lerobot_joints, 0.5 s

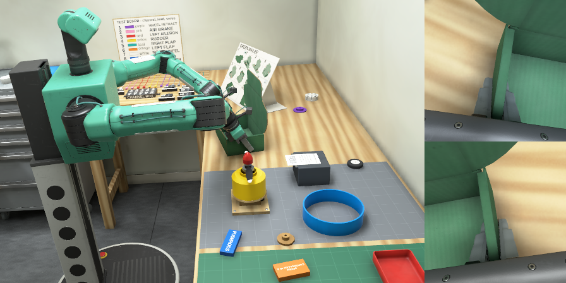R joints 95 16 -113 98 -122 65 -89, 644 -4 24, 52 2 -85, 5 -100 1, 12. L joints 83 48 -98 111 50 -70 76, 630 226 22, 51 4 -86, 7 -100 0, 10. Torso joints 608. Base. Camera 346 -1496 809, 9 89 -44, 99 -13 -7
{"right_j1.pos": 95.2, "right_j2.pos": 16.4, "right_j3.pos": -112.5, "right_j4.pos": 97.8, "right_j5.pos": -121.9, "right_j6.pos": 65.3, "right_j7.pos": -89.4, "right_grip.pos": 11, "left_j1.pos": 82.8, "left_j2.pos": 48.3, "left_j3.pos": -97.7, "left_j4.pos": 111.2, "left_j5.pos": 50.4, "left_j6.pos": -69.9, "left_j7.pos": 75.9, "left_grip.pos": 9, "t1.pos": 608.1, "forward.pos": 0.0, "left.pos": 0.0, "turn_left.pos": 0.0}

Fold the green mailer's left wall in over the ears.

{"right_j1.pos": 94.7, "right_j2.pos": 16.2, "right_j3.pos": -113.2, "right_j4.pos": 98.0, "right_j5.pos": -124.0, "right_j6.pos": 65.2, "right_j7.pos": -88.0, "right_grip.pos": 10, "left_j1.pos": 81.6, "left_j2.pos": 47.9, "left_j3.pos": -100.5, "left_j4.pos": 110.7, "left_j5.pos": 44.8, "left_j6.pos": -67.3, "left_j7.pos": 79.2, "left_grip.pos": 18, "t1.pos": 605.1, "forward.pos": -0.1, "left.pos": -0.1, "turn_left.pos": 0.0}
